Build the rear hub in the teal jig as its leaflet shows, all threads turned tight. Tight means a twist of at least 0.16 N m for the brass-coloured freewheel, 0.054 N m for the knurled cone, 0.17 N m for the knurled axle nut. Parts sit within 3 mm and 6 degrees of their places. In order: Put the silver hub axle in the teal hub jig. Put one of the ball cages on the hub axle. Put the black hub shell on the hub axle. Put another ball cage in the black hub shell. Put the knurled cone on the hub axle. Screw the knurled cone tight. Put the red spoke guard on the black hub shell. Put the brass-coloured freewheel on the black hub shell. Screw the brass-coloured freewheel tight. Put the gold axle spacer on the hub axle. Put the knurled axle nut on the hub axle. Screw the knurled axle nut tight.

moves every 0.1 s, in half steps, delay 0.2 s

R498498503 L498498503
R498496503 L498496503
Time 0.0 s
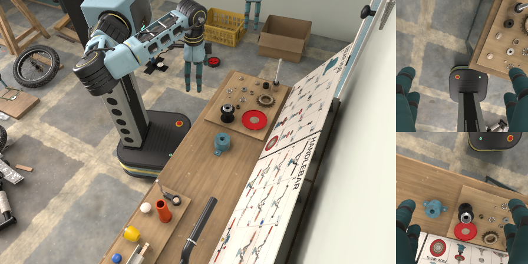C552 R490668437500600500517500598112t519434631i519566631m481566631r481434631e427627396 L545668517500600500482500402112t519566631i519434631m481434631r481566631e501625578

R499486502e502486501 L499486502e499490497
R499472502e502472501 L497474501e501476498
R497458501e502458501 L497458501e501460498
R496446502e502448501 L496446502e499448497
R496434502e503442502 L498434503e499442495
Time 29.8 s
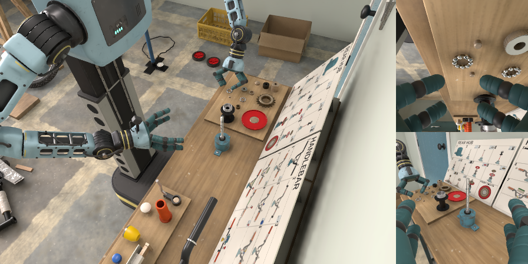C552 R469687394591518537537500407112t519434631i519566631m481566631r481434631e360632354 L519720469474584452588500453035t519526610i519474610m481474610r481526610e510620546

L496512495
L498512496
L498512499
L498512499
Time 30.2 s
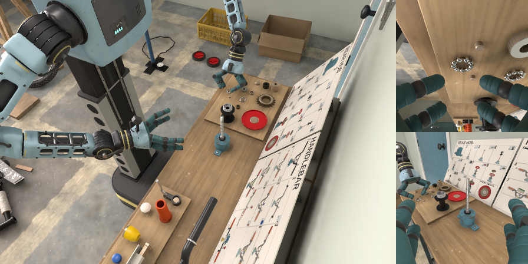C552 R469687394591518537537500407112t519434631i519566631m481566631r481434631e360632354 L518722468474584452588500453035t519526610i519474610m481474610r481526610e511621544

L497512501
L499512502
L499512502
L500512500
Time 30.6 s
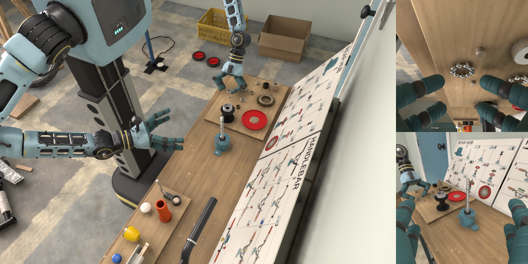C552 R469687394591518537537500407112t519434631i519566631m481566631r481434631e360632354 L518724468474584452588500453035t519526610i519474610m481474610r481526610e511623543

L498512499
L499498502
hold
L500498500
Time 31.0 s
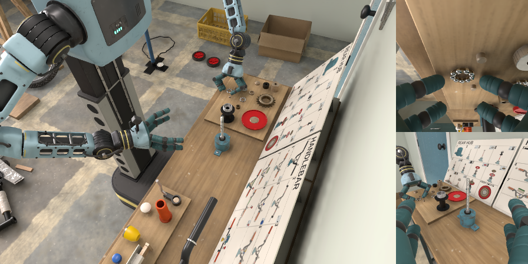C552 R469687394591517537537500407112t519434631i519566631m481566631r481434631e360632354 L518725468475584452588500453035t519526610i519474610m481474610r481526610e512623543

hold
hold
hold
L497500501t500497499i500503499m500502499r500498499
Lt500489499i500511499m500511499r500490499
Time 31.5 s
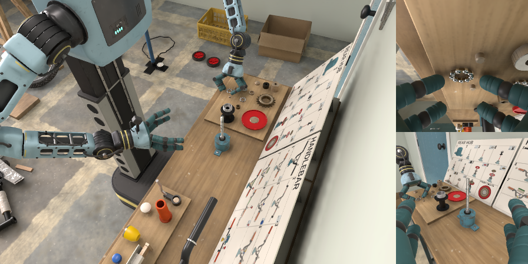C552 R469687394591518537537500407112t519434631i519566631m481566631r481434631e360632354 L518725468475584452588500453035t519526610i519474610m481474610r481526610e512623543

Lr500490499
Lt500492499i500511499m500511499r500489499
Lt500501500i500499500m500505500r500494500
Lt500499499i500502498m500501499r500499499
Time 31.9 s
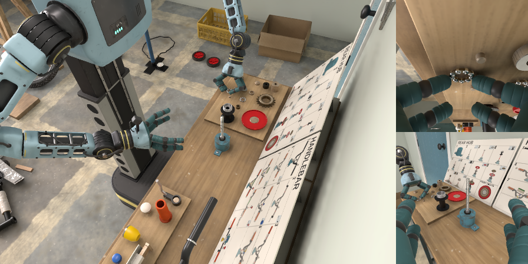C552 R469687394591518537537500407112t519434631i519566631m481566631r481434631e360632354 L518725468475584452588500453019t519517609i519482610m481483609r481518609e512623543

Lt500496498i500505497m500502498r500498498
Lt500496498i500506497
Lr500498498
Lt500497499i500505498m500502499r500498499
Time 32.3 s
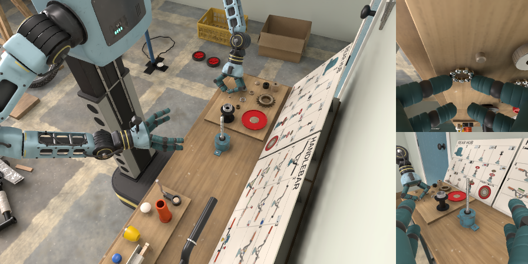C552 R469687394591518537537500407112t519434631i519566631m481566631r481434631e360632354 L518725468475584452588500453017t519516608i519483609m481487608r481514608e512623543

Lm500502499r500498499
L497498501i500506498m500503499r500498499
L497494501499500502500t500496498i500507497m500503499r500497499
L497486501
L498480499t500494497i500509495m500503498r500497498
L495462485498502499500m500503498r500497498
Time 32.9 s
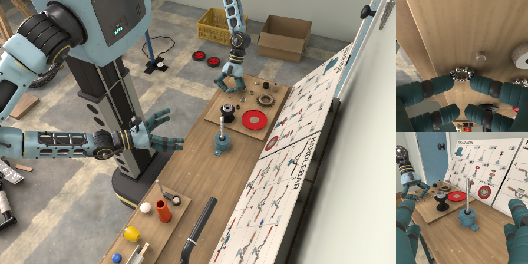C552 R469687394591518537537500407112t519434631i519566631m481566631r481434631e360632354 L518725468475584452588500453015t519515609i519484609m481490606r481510606e512623543

L491444464497506501500i500508495m500501499r500499499
L486424431496512502500
L479412399493516503500r500500501
L475404375491522507500
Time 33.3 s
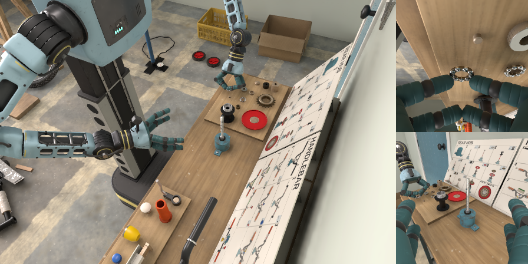C552 R469687394591518537537500407112t519434631i519566631m481566631r481434631e360632354 L518720466474583452588500452015t519515609i519484609m481493605r481508605e512621544

L472402364490526508500i500509494
L471402361490528508500t500494496i500511493m500502499r500498498
L470404360490530508500t500495497i500509494m500501500r500500499e543490402
L469406358489530507500t500494496i500511493m500502499r500498498
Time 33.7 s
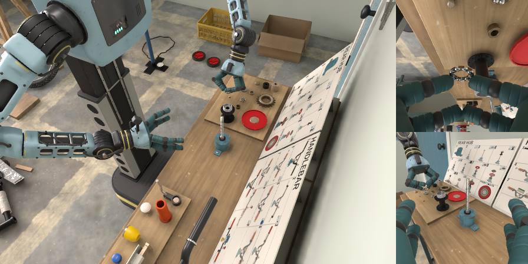C552 R469687394591518537537500407112t519434631i519566631m481566631r481434631e360632354 L514705447466581452582500443015t519515609i519484609m481493605r481508606e517619536

L468410355490528508500t500495498i500508495m500499501r500501501
L469418358490524508500
L472428364491520507500
L476456392494514506500t500494496i500510494m500501499r500499499
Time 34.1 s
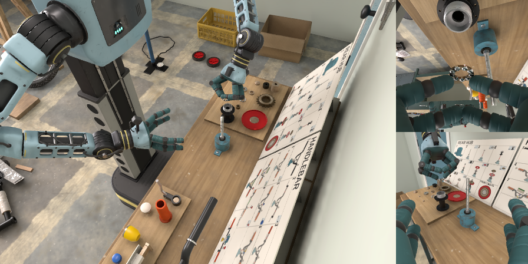C552 R469687394591518537537500407112t519434631i519566631m481566631r481434631e360632354 L509689423454576454571500429015t519515609i519484609m481493605r481508605e524618518

L483486427496508502500i500511493m500502498r500498498
L490504462497504501500t500493495m500503498r500497498
Lt500492495i500513492m500503498r500497498
Li500512492
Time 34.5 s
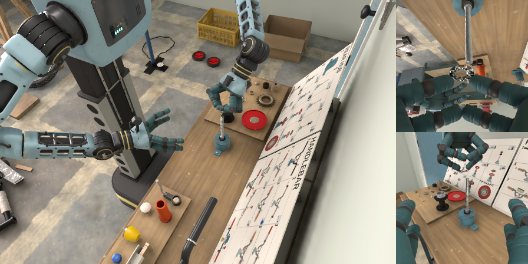C552 R469687393591517537537500407112t519434631i519566631m481566631r481434631e360632354 L506681404447573457563501423015t519515609i519484609m481493605r481508605e525619500

Lt500495497i500508495m500498501r500501501
Lt500496497i500507496m500497502r500503502
hold
hold
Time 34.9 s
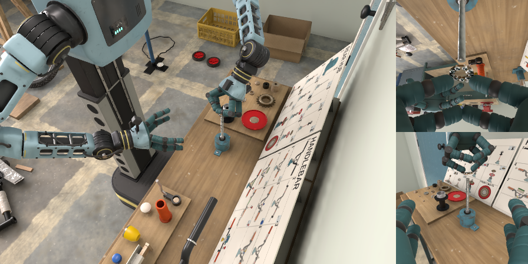C552 R469687393591518537537500407112t519434631i519566631m481566631r481434631e360632354 L505681401447573457563500422015t519515609i519484610m481494605r481507605e525620498

hold
L500500504t500495497i500508494m500501499r500499499
hold
hold
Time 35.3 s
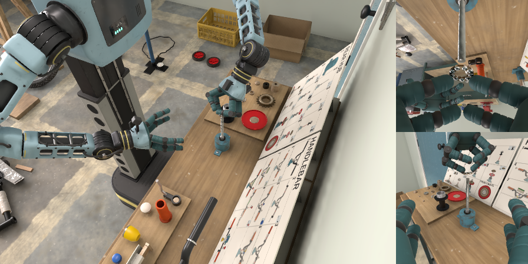C552 R469687393591518537537500407112t519434631i519566631m481566631r481434631e360632354 L505681401447573457563500422015t519515609i519484610m481491606r481509606e525620498

L500498504
hold
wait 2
L501508503
L501518503
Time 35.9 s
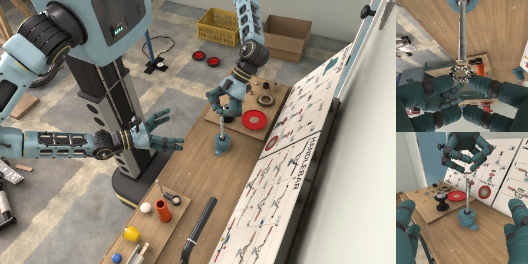C552 R469687393591518537537500407112t519434631i519566631m481566631r481434631e360632354 L505681402447573457563500422015t519515609i519484609m481492605r481509605e525620499

L501526503
L499530502
L499534502
L499538502
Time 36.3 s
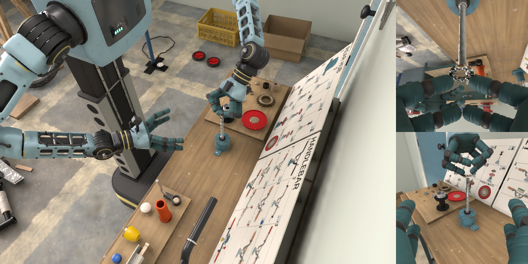C552 R469687393591518537537500407112t519434631i519566631m481566631r481434631e360632354 L506684402447573457563500422015t519515609i519484609m481492605r481509605e524621498

L499552502
L499566502
L499578502
L498582503i500509495m500501500r500499500
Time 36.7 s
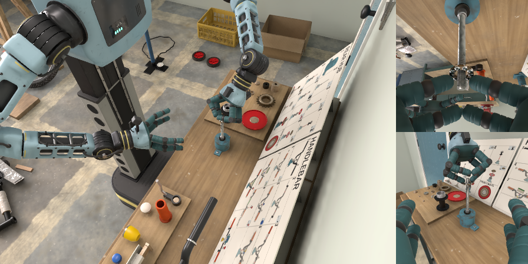C552 R469687393591518537537500407112t519434631i519566631m481566631r481434631e360632354 L506689402447573457563500422015t519515609i519484609m481492605r481509605e523625497

L498584503t500494496i500511493m500502499r500498499
L498580503t500493495i500512492m500503498r500497498
L498558503t500492495i500513491m500504497r500496497
L499530502t500491494i500514490m500504497r500496497
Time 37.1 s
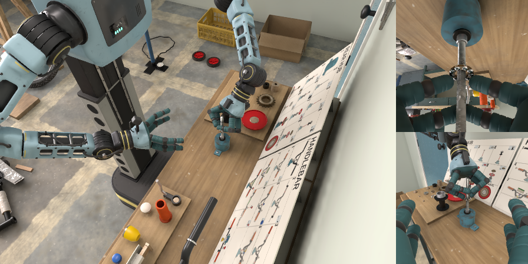C552 R469687393591518537537500407112t519434631i519566631m481566631r481434631e360632354 L505704402446573457563500422015t519515609i519484609m481493605r481508605e520632493

Li500515489m500504497r500495497
Lt500493496i500511493m500501500r500499500
Lt500496498i500508495m500497502r500503502
hold
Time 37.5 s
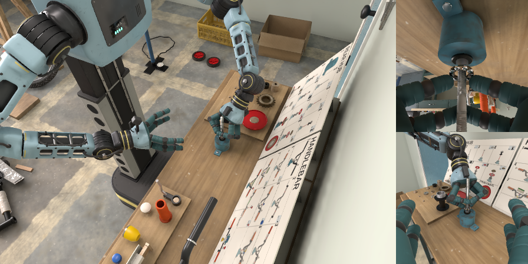C552 R469687393591518537537500407112t519434631i519566631m481566631r481434631e360632354 L505711402447573457563500422015t519515609i519484609m481494604r481506604e517636491

L501500503
L501504503
L499508502
L499512502
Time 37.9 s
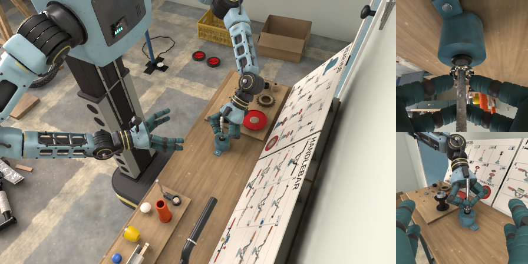C552 R469687393591518537537500407112t519434631i519566631m481566631r481434631e360632354 L506711402447573457563500422015t519515609i519484609m481492606r481509606e517636491

L498512503
L498512503t500495497m500501500r500499500
L499510502
L501512503
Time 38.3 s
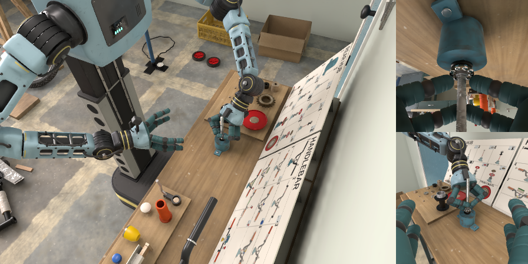C552 R469687393591518537537500407112t519434631i519566631m481566631r481434631e360632354 L505713402447573457563500422015t519515609i519484609m481492606r481509606e517637491

L499510502
L499498502t500494497i500510494m500502499r500498499
hold
Lm500501499
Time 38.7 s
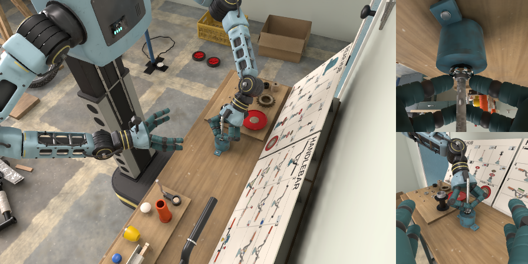C552 R469687394591517537537500407112t519434631i519566631m481566631r481434631e360632354 L505714402447573457563500422015t519515609i519484609m481492606r481508606e516637490

Lt500494496
L498498503
hold
Lt500496498i500506497
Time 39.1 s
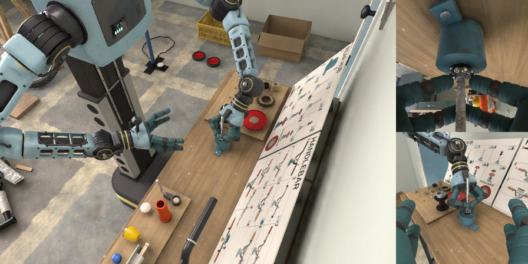C552 R469687393591518537537500407112t519434631i519566631m481566631r481434631e360632354 L506714402447573457563500422015t519515609i519484609m481493605r481507606e516637490

Lt500499500i500501500r500500499
Lt500502500i500498500m500498500r500502500
Lt500504500i500496500m500496500r500504500
Lt500509500i500491500m500489501r500511501
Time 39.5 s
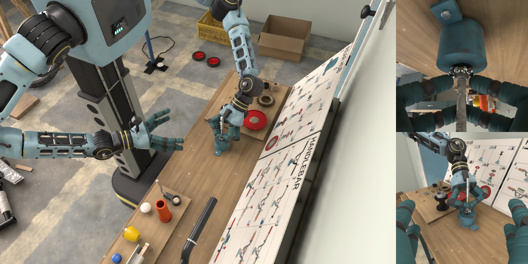C552 R469687393591518537537500407112t519434631i519566631m481566631r481434631e360632354 L506714402447573457563500422015t519515609i519484610m481493605r481507606e516637490

L501498503t500510501i500490502m500484504r500515504
Li500494501m500486504r500514504
hold
Lm500495502
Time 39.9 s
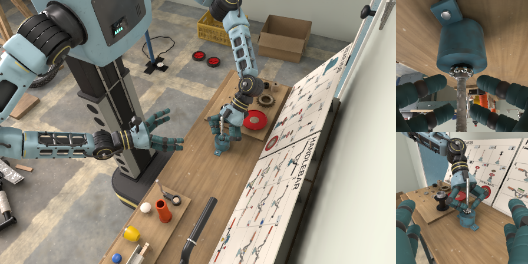C552 R469687393591518537537500407112t519434631i519566631m481566631r481434631e360632354 L506714402447573457563500422033t519524610i519475611m481481608r481519608e516637490

hold
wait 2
L503492507
L516476516
L528458531501500498500
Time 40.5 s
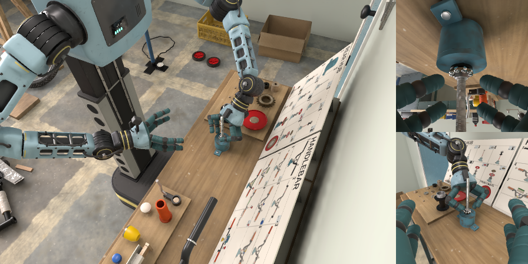C552 R469687393591518537537500407112t519434631i519566631m481566631r481434631e360632354 L506714402447573457563500422036t519526610i519474611m481474610r481525610e516637490

L543438549507500492500
L544430571519500476500
L535434598541502452500
L521448620557502432500
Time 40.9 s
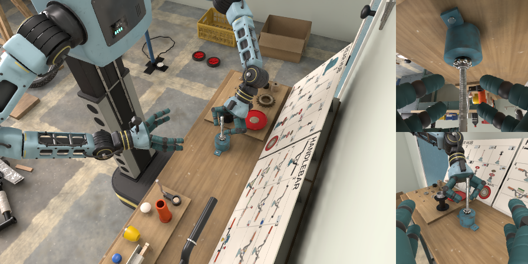C552 R469687393591517537537500407112t519434631i519566631m481566631r481434631e360632354 L511707407449575458563500423036t519526610i519474611m481474610r481525610e519633495

L512466631564500422500
L509488620559500426500
L508514584541500448500
L504530547526500469500
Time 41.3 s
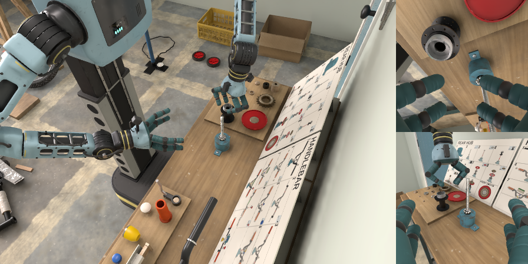C552 R469687394591517537537500407112t519434631i519566631m481566631r481434631e360632354 L515700427481597485563500422036t519526610i519474611m481474610r481525610e526613503

hold
L501514510
L500504504
hold
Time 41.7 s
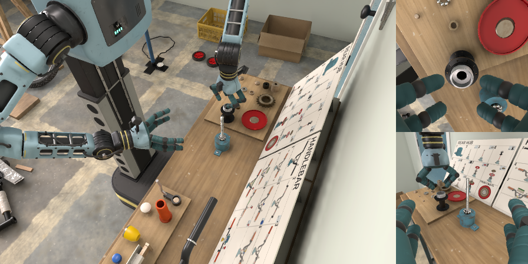C552 R469687393591518537537500407112t519434631i519566631m481566631r481434631e360632354 L516703435499600499563500423036t519526610i519474611m481474610r481525610e527608500

hold
L499512502
L499526502
L499538502
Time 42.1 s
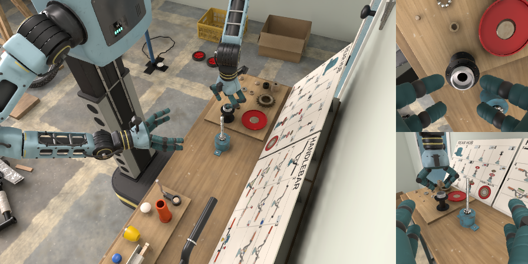C552 R469687393591517537537500407112t519434631i519566631m481566631r481434631e360632354 L516704435500600500563500422036t519526610i519474611m481474610r481525610e526608499

L499540502
L498538503
L498532503
hold
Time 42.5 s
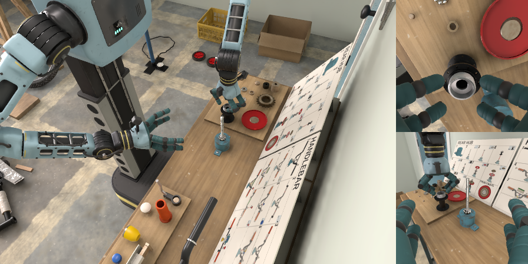C552 R469687393591518537537500407112t519434631i519566631m481566631r481434631e360632354 L516710435499600500563500422036t519526610i519474611m481474610r481525610e526611498

L499510502
L499502502
hold
hold
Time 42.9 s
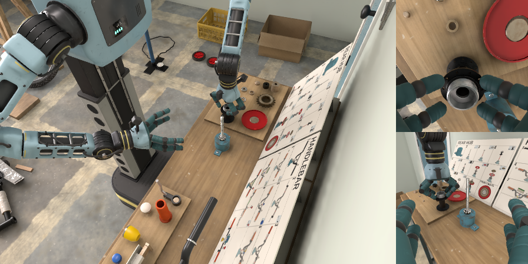C552 R469687393591518537537500407112t519434631i519566631m481566631r481434631e360632354 L516713435500600500563500422036t519526610i519474611m481474610r481525610e526614497

Lt500496499i500503498m500504499r500496499
hold
Li500503499r500496500
Lt500495500i500504500m500506500r500495500
Lt500495500i500505500m500505500r500495500
Lt500495500i500505500m500505500r500495500
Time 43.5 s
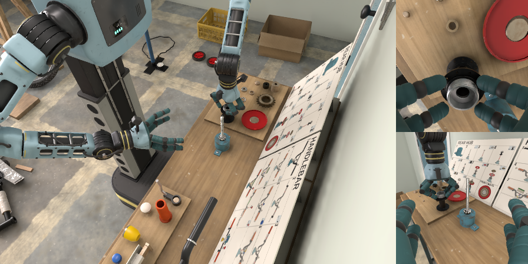C552 R469687393591518537537500407112t519434631i519566631m481566631r481434631e360632354 L516713435500600500563500422030t519522609i519476609m481478609r481522609e526614497

Lt500495500i500505500m500505500r500495500
Lt500495500i500505500m500505500r500495500
Lt500495500i500505500m500505500r500495500
Lt500500499i500505500r500497500
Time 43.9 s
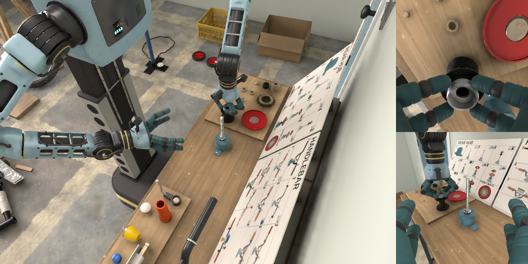C552 R469687393591518537537500407112t519434631i519566631m481566631r481434631e360632354 L516713435500600500563500422020t519517609i519481609m481483609r481517609e526614497

Lt500497497i500505496m500506496r500495496
Lt500493494i500510491m500511491r500490491
Lt500489492i500514488m500514488r500485488
Lt500493496i500509494m500509493r500491494
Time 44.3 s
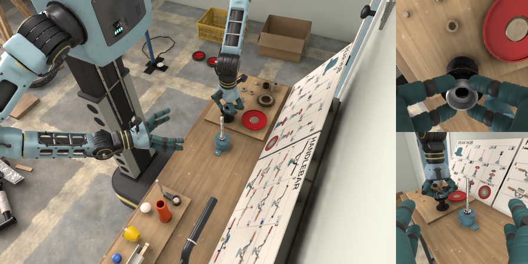C552 R469687393591518537537500407112t519434631i519566631m481566631r481434631e360632354 L516713435500600500563500422013t519514609i519486610m481487610r481513609e526614497

L499494502t500494496i500507495m500508494
L499490502r500493495
L499474502
L499454502
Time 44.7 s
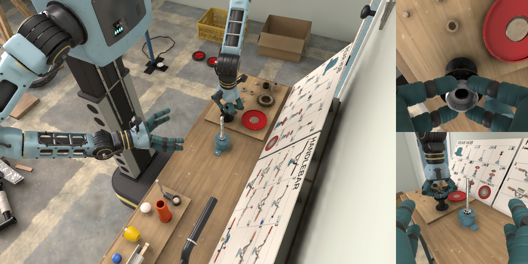C552 R469687393591518537537500407112t519434631i519566631m481566631r481434631e360632354 L516713435500600500563500422009t519513608i519487607m481489608r481511607e526614497

L498426496
L497398486i500508495m500509494r500492494e505444510
L491376472t500493495i500509494m500510493r500490493e501434494
L488362451t500492494i500511493m500511491r500489492
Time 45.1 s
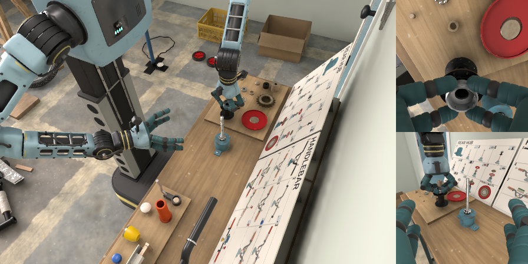C552 R469687393591517537537500407112t519434631i519566631m481566631r481434631e360632354 L516707435500600500563500422009t519513608i519487607m481488608r481511607e526610499

L481362430t500491494i500511492m500512491r500488491
L476370411
L472388399
L470410391
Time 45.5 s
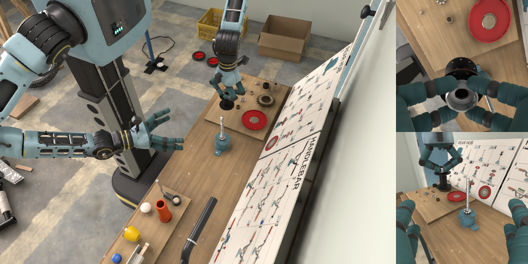C552 R469687394591517537537500407112t519434631i519566631m481566631r481434631e360632354 L515685428500600499563499422009t519512608i519487607m481489608r481511607e526599497

L473446405
L482486433
L488508465
L497512486
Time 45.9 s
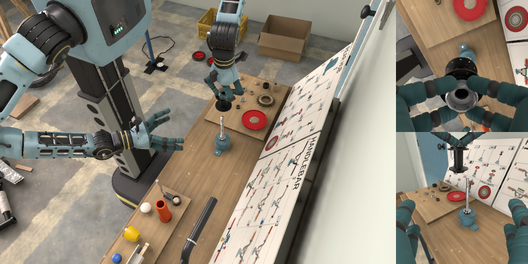C552 R469687393591517537537500407112t519434631i519566631m481566631r481434631e360632354 L511670410500600500563500422009t519512608i519487607m481489608r481511607e523594483

hold
hold
L498500503
hold
